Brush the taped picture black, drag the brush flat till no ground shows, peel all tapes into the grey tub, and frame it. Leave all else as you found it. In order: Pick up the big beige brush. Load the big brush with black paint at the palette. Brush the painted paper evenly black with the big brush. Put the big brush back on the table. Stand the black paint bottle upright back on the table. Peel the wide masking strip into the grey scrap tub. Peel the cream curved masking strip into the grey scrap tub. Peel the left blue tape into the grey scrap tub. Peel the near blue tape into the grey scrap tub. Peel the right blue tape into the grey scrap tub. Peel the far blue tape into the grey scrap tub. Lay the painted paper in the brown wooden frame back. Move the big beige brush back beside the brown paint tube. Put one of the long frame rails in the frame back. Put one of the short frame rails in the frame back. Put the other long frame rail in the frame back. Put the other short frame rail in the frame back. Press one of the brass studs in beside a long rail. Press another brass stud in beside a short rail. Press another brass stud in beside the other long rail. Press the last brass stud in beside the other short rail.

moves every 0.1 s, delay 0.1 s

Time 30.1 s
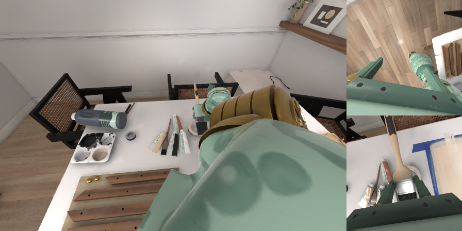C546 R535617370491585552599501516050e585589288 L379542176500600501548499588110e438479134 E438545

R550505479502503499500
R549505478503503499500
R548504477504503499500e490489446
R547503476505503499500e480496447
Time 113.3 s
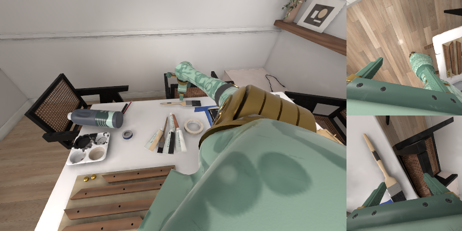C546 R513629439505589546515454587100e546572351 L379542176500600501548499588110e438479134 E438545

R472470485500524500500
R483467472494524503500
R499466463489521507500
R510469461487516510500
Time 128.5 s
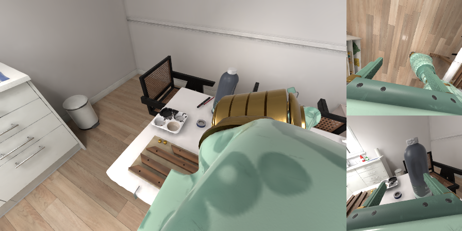C546 R582600380422514561563509577100e574597294 L379542176500600501548499588110e438479134 E438545

R452514479475510496490e472516461
R449513488474511495500e477510470
R447512493475512494490e481506480
R445510496476512493500e485505490
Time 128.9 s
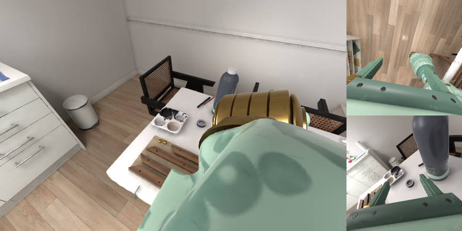C545 R563606370435542563576531558080e563604276 L379542176500600501548499588110e438479134 E438545

R444510499477512492500e491504502
R442510502477513492500e496504516
R442510503477514492500e498504530
R443510503477514492500e498502544
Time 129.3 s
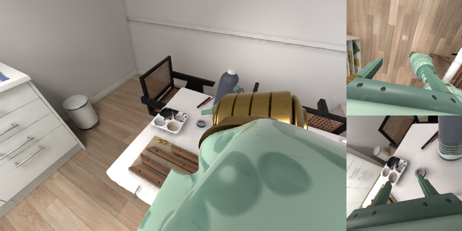C545 R538611370454570554589536528070e558607277 L379542176500600501548499588110e438479134 E438545

R443509503478514492500e494500555
R444510502478515492500e487497562
R443511501478516491500e490488569
R442512499479516491500e502471578
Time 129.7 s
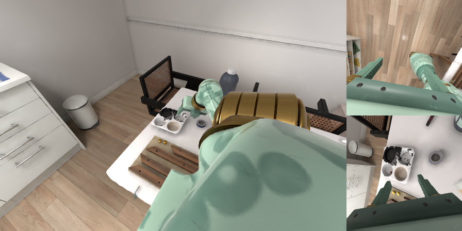C545 R512615371475590536596528496070e554607300 L379542176500600501548499588110e438479134 E438545

R444515495479516492500e501458582
R447519490479517492500e484459571
R453520488480517492500e469469551
R471511491488511496500e476484525
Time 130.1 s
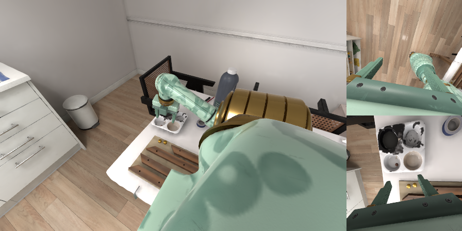C546 R488623370496599511594508466070e551592334 L379542176500600501548499588110e438479134 E438545

R490502496495504500500
R499500497498501502500
R500500498
R499502499
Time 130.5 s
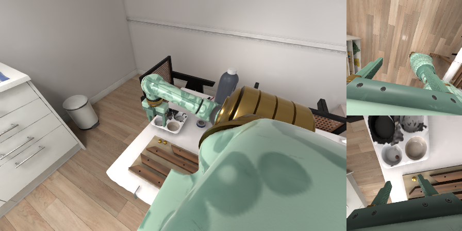C545 R481626368501600501590499456070e545587341 L379542176500600501548499588110e437479134 E438545

R499515500
R500529500500500501500
R500535499e493523477
R500535500500500501500
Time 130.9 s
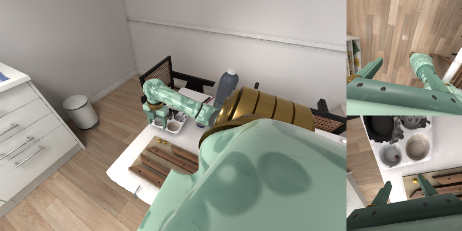C545 R480633368500600500590500456070e544592336 L379542176500600501548499588110e438479134 E438545

R502528502
R506519504
R509510507
R511503509
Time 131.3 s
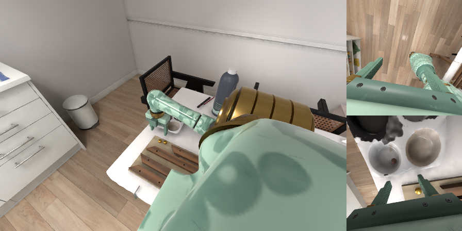C546 R482645369499600500590500456070e542597330 L379542176500600501548499588110e438479134 E438545

R511500509
R511499509
R512499510
R512500510
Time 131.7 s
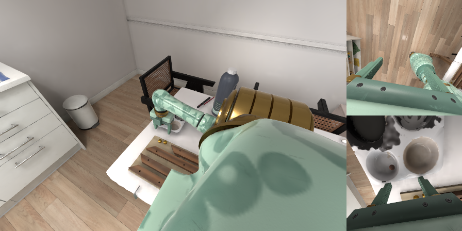C545 R486646373499600500590501456070e545596331 L379542176500600501548499588110e438479134 E438545

R512500509
R511500509
R511500510
R511497507
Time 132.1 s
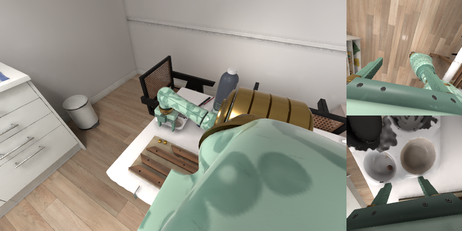C545 R492646377499600500590501456070e548595332 L379542176500600501548499588110e438479134 E438545

R504484496e507497500
R498469486
R500460482
R505457482
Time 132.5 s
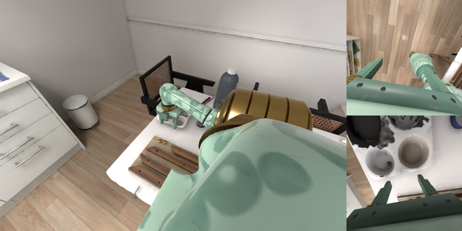C545 R494637375499600500590501456070e553591334 L379542176500600501548499588110e438479134 E438545

R507456482e522473516
R507455482e521469517
R507455482e520463519
R507459483e519459519
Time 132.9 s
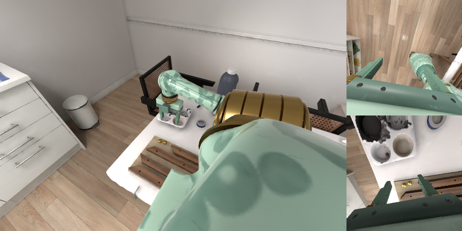C546 R496620368499600501590501456070e561581339 L379542176500600501548499588110e438479134 E438545

R504475489e512472512
R501492495
hold
hold
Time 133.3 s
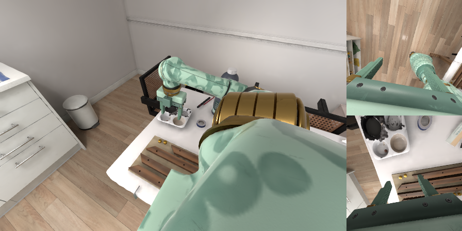C545 R498608364499600500590501456070e566570344 L379542176500600501548499588110e438479134 E438545

R501482500
R501468500
R500477500
R500492500
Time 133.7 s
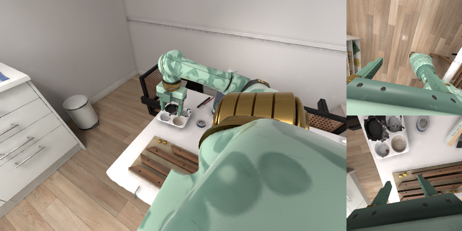C546 R498602364499600500590501456070e567563347 L379542176500600501548499588110e438479134 E438545

hold
hold
hold
B496499496
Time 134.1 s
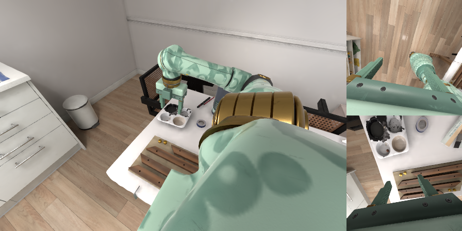C546 R498600364499600500590501456070e567561348 L379542176500600501548499588110e438479134 E438545

B488497488
B480495479
B472492472
B465491465
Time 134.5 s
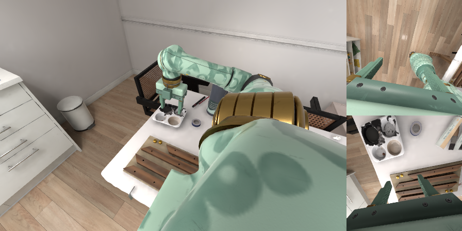C546 R498600364499600500590501456070e567561348 L379542176500600501548499588110e438479134 E438545

B459490458
B453489452
B448487447
B443486442
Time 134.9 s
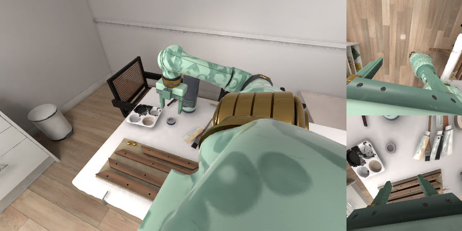C546 R498600364499600500590501456070e567561348 L379542176500600501548499588110e438479134 E438545

B440486439
B438486437
B437486436
B437486436
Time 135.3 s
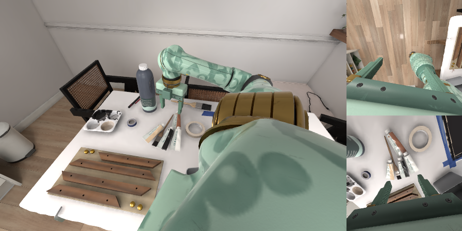C546 R498600364499600500590501456070e567561348 L379542176500600501548499588110e438479134 E438545

B439486438
B441486440
B444487443
B448488448
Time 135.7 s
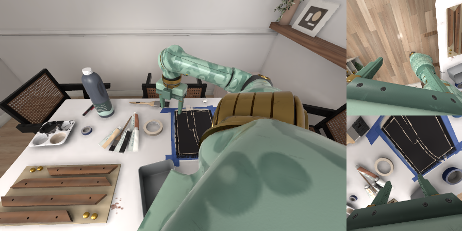C546 R498600364499600500590501456070e567561348 L379542176500600501548499588110e438479134 E438545

B454489453
B461490459
B467491466
B474493474
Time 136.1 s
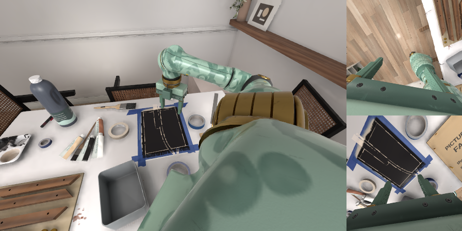C545 R497600364499600500590501456070e566562348 L379542176500600501548499588110e437479134 E438545

B482495482
B490498490
hold
hold
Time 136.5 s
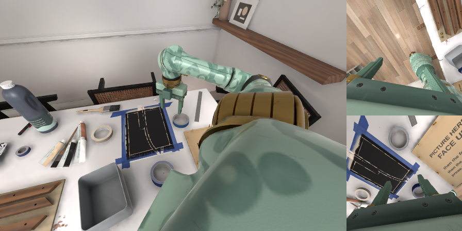C545 R497600364499600500590501456070e566562348 L379542176500600501548499588110e437479134 E438545

hold
hold
hold
hold
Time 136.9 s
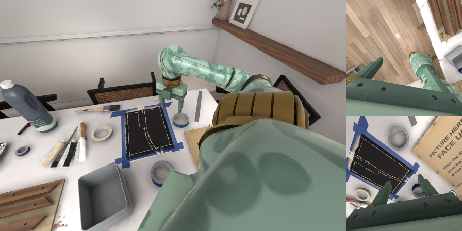C546 R498600364499600500590501456070e567561348 L379542176500600501548499588110e438479134 E438545

hold
R500501500e502494502 L500502500
R501507500e505485505 L500507500e499507501
R500515500e505488506 L499515500e498515501
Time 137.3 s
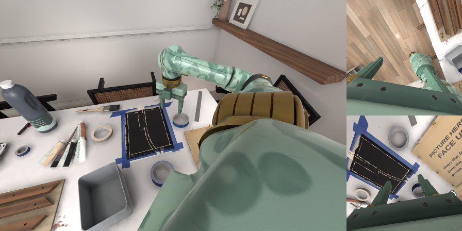C545 R498600364499600500590501456070e567560348 L379542176500600501548499588110e438479134 E438545

R499522500e502501504 L499522501e497521500
R499527500e500511502 L499527501500500499500e496523499
R500524500500500500500e500515501 L500524500e497522499
R501521500e499517500 L501521500e499520500
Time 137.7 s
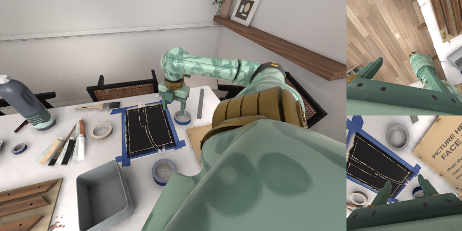C546 R500601362499600500590501456070e572551348 L381544174501600501548499588110e439480133 E438545

R501519500e499519500 L501519500e500519500
R500518500e500519500 L500517499e501519500
R500518500e500518500 L501517499e502519500
R501515500e500518499 L502515499e503518501
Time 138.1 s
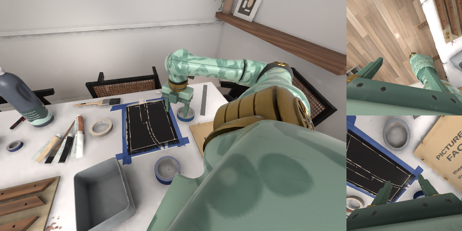C546 R504601360499600500590500456070e575550346 L385544172501600501548499588110e443480131 E438545

R501508499e501512499 L502507499500500501500e504513501
R501501499e501503500 Le503505500
hold
hold
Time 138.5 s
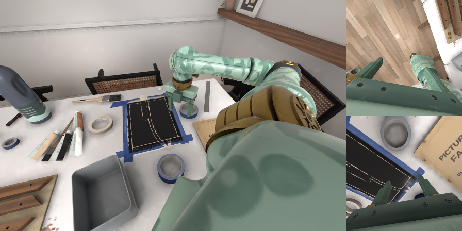C546 R507599359499600500590501456070e578549344 L388541171500600501548499588110e447478129 E438545

hold
hold
R514502523507496505492
R527504547514491510484
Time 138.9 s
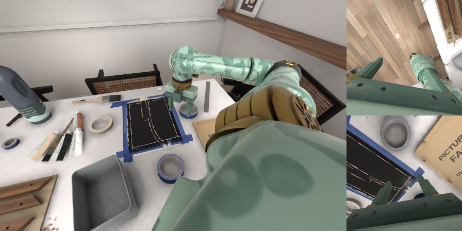C546 R507599360498600501590502457067e581552341 L388542171500600501548499588110e447479129 E438545

R528504557518488511500
R519503560520488511492
R502502561521488511500
R484501558522488509492
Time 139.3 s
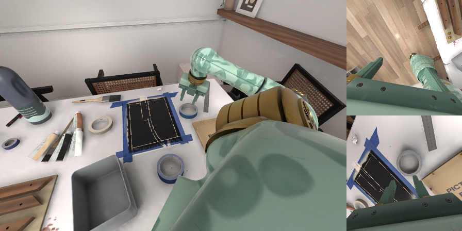C545 R517600382482596522593524474046e584566331 L388542171500600501548499588110e447479129 E438545

R465500549519489506500e472520512
R451500538515491502500e469506524
R444500529511493499500
R443501522507493497500
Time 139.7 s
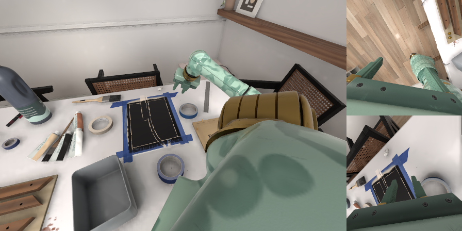C546 R503601404468585541593536498038e573575336 L388542171500600501548499588110e447479129 E438545

R447502516504494495500e464477534
R453503513502495493500e458486527
R457504513500495492500e450501518
R458506514499494491500e437516509
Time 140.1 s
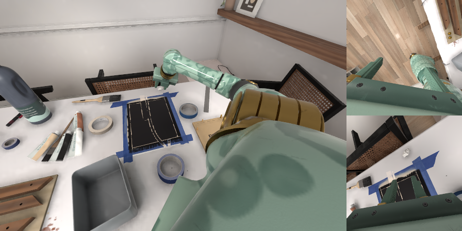C546 R480603412471585544596528508038e557567350 L388542171500600501548499588110e447479129 E438545

R457508513497493490500e429515504
R459510512496492488500
R465510512495491487500
R469511512494492486500
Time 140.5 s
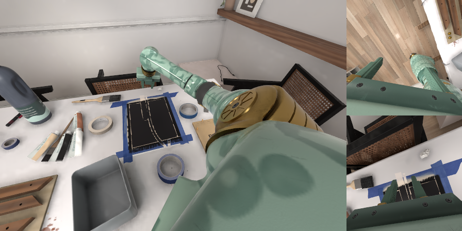C546 R461608419484592535598510518038e520569353 L388542171500600501548499588110e447479129 E438545

R479507508496494490500
R491501503
hold
hold
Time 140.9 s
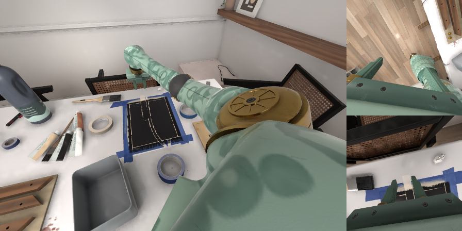C545 R454610422492595529597500525038e507563353 L388542171500600501548499588110e447479129 E438545

R501519501
R501537501
R501534501
R501522500
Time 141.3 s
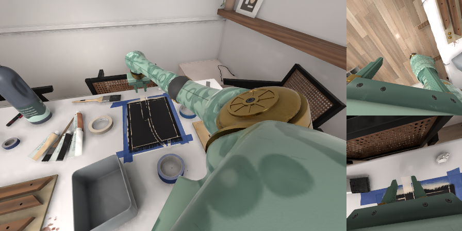C546 R454620422492595530597500525038e505565351 L388542171500600501548499588110e447479129 E438545

R501510499
hold
hold
hold
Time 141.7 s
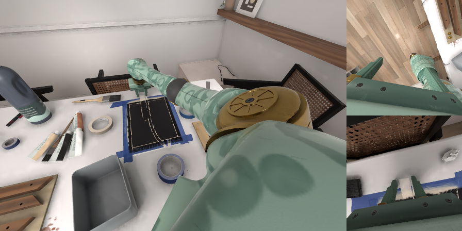C545 R454624422492595530597500525038e505566351 L388542171500600501548499588110e447479129 E438545

R500502500
R500503500
hold
hold
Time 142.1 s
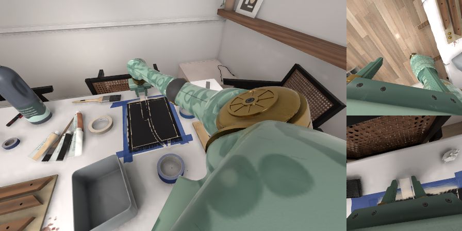C545 R454624422492595530597500525038e504566351 L388542171500600501548499588110e447479129 E438545

hold
R501502500500500500462
hold
hold
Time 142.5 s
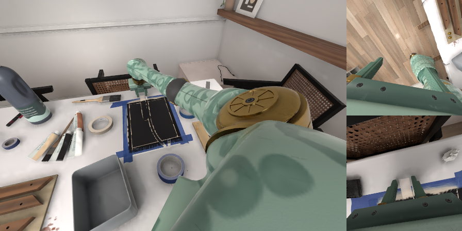C545 R454624422493595530597499525024e505566351 L388542171500600501548499588110e447479129 E438545

hold
hold
hold
R499501498
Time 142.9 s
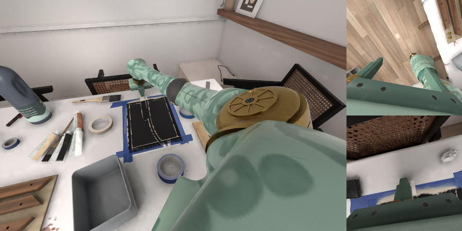C545 R454624422493595530597500525000e505566351 L388542171500600501548499588110e447479129 E438545

R500497493
R502491487
R506485480
R508483474
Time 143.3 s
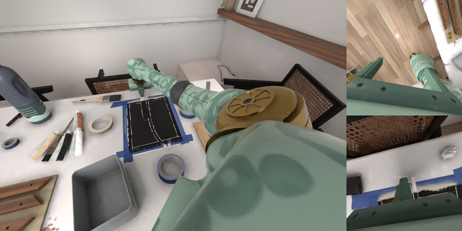C546 R455622419492595530597500525000e509569350 L388542171500600501548499588110e447479129 E438545

R509483470
R509484470
R506490481
R502497493
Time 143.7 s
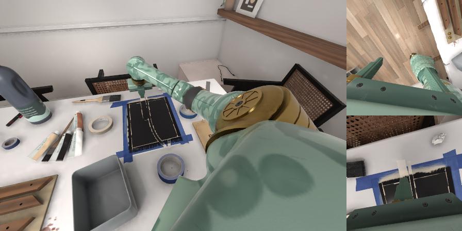C546 R458615407492595531597500525000e522575350 L388542171500600501548499588110e447479129 E438545

hold
hold
R497503512498500499514
R493507525497500499529
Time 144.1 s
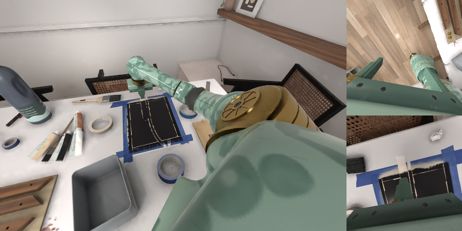C546 R458615405492595530597500525000e523575350 L388542171500600501548499588110e447479129 E438545

R492509529496500499500
R493509529497500499538
R493510524498500500500
R494511518499500500500
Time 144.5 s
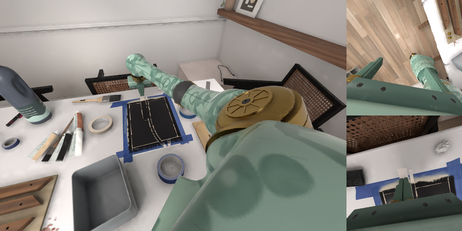C546 R455619417494597524597500525015e508567351 L388542171500600501548499588110e447479129 E438545

R497512510
R500512504
R501508501
R500503500500500500500
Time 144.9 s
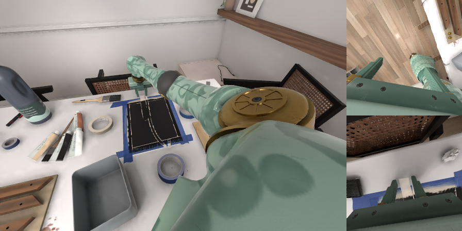C545 R454624422494597523597500525038e497559350 L388542171500600501548499588110e447479129 E438545

hold
hold
R500503500500500500462
hold
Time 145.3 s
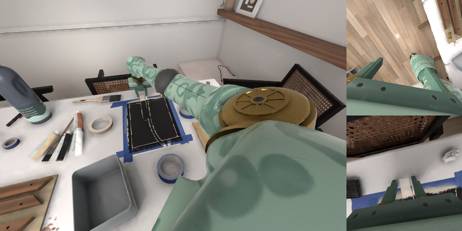C545 R454624422495597523597499525038e496557350 L388542171500600501548499588110e447479129 E438545

hold
hold
hold
hold
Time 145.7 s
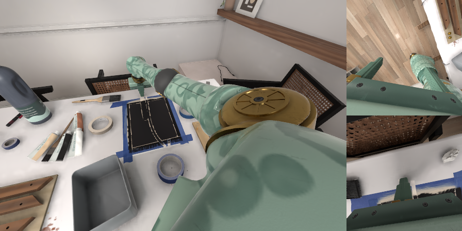C545 R454624423495597523597499525000e495557350 L388542171500600501548499588110e447479129 E438545

hold
hold
R499498499500500500500
R498494499500500499533
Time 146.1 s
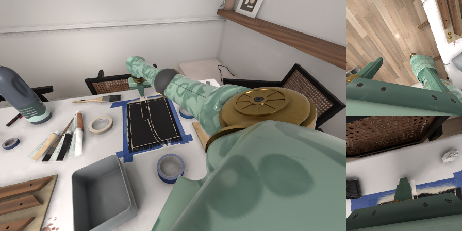C545 R454624422495597523597499525000e496558350 L388542171500600501548499588110e447479129 E438545

R499494500
hold
hold
hold
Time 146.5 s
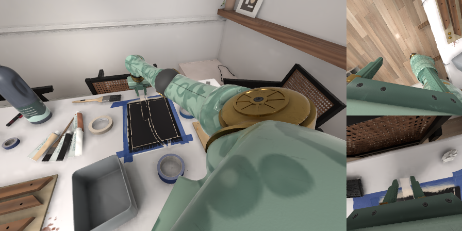C545 R454623422496597523597498525033e496557350 L388542171500600501548499588110e447479129 E438545

hold
hold
R500504500
R500508500e489490497
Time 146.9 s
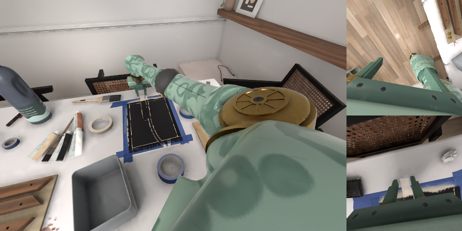C545 R454623422496597523597498525033e496557350 L388542171500600501548499588110e447479129 E438545

R500506499e492493498
hold
hold
R501503500500500500467
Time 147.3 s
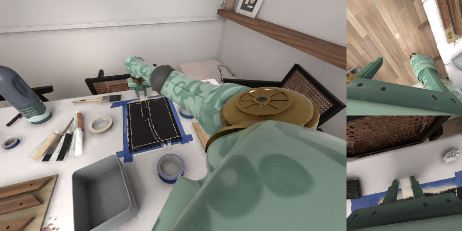C545 R454624422496597524597498525033e492554349 L388542171500600501548499588110e447479129 E438545

hold
hold
hold
hold
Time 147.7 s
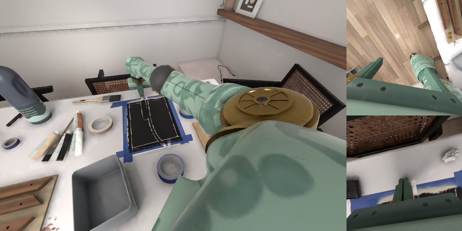C545 R454624422496597524597497525001e492554349 L388542171500600501548499588110e447479129 E438545

hold
hold
hold
hold
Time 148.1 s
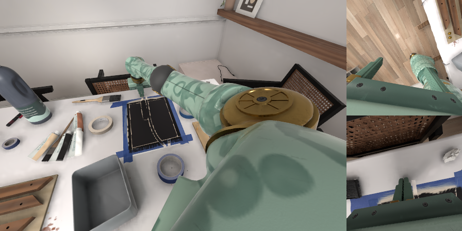C545 R454624422496597524597498525001e492554349 L388542171500600501548499588110e447479129 E438545

hold
hold
hold
hold
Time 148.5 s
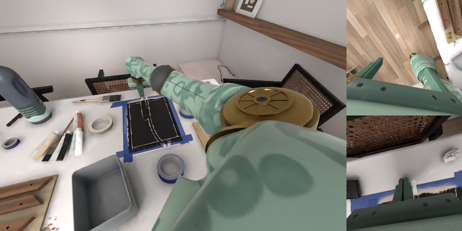C545 R454624422496597523597498525001e492554349 L388542171500600501548499588110e447479129 E438545

hold
hold
hold
hold
